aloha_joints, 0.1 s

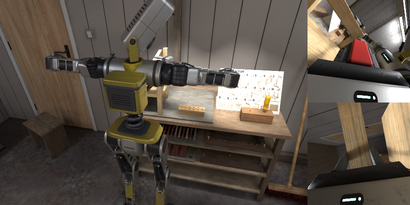R joints 65 55 -82 129 -24 -7 5, 409 4 1137, 41 91 -1, 0 0 -100, 59. L joints 102 89 -120 122 3 54 -65, 326 175 1139, 6 -100 1, -70 -4 71, 42. Torso joints 472. Base. Camera -797 -392 1620, 80 29 -53, 31 -95 -4
[1.772, 1.560, -2.097, 2.128, 0.045, 0.947, -1.131, 0.38, 1.137, 0.965, -1.430, 2.251, -0.414, -0.127, 0.090, 0.54, 0.472, 0.000, 0.000, 0.000]

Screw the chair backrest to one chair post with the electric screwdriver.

[1.768, 1.539, -2.098, 2.157, 0.064, 0.893, -1.156, 0.29, 1.151, 0.931, -1.461, 2.272, -0.412, -0.227, 0.076, 0.45, 0.472, 0.000, 0.000, 0.000]
